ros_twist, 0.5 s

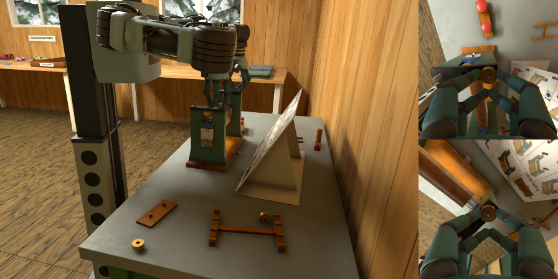R 327 -49 243, 0 0 -100, 48 -88 0, 20, tips 19 -18 130, 19 19 131, -19 7 127, -19 -4 127. L 415 234 242, 0 0 -100, 94 -34 0, 21, tips 19 19 130, 19 -18 131, -19 -5 128, -19 6 128. Base. Camera 327 -1010 481, -2 93 -36, 100 2 1

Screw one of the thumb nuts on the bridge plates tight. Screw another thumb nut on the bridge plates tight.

right_twist: {linear: {x: 0.010, y: 0.037, z: 0.000}, angular: {x: 0.01, y: 0.00, z: -2.22}}
right_gripper: {position: 0.005}
right_thumb: {thumb_x: 0.000, thumb_y: 0.000, thumb_z: 0.000}
right_index: {index_x: 0.000, index_y: 0.000, index_z: 0.000}
right_middle: {middle_x: 0.000, middle_y: 0.000, middle_z: 0.000}
right_ring: {ring_x: 0.000, ring_y: 0.000, ring_z: 0.000}
left_twist: {linear: {x: -0.018, y: 0.035, z: -0.001}, angular: {x: 0.00, y: -0.01, z: -2.23}}
left_gripper: {position: 0.006}
left_thumb: {thumb_x: 0.000, thumb_y: 0.000, thumb_z: 0.000}
left_index: {index_x: 0.000, index_y: 0.000, index_z: 0.000}
left_middle: {middle_x: 0.000, middle_y: 0.000, middle_z: 0.000}
left_ring: {ring_x: 0.000, ring_y: 0.000, ring_z: 0.000}
cmd_vel: {linear: {x: 0.000, y: 0.000}, angular: {z: 0.000}}
